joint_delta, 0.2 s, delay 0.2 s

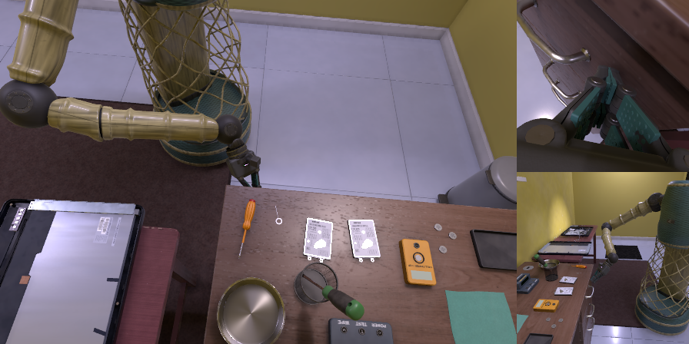R joints 39 51 106 109 1 64 87, 743 -245 70, 76 -13 -64, -17 -99 0, 0. Torso joints 640. Camera 987 -496 916, -32 33 -89, 65 76 4

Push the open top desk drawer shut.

R497493494535486550512515
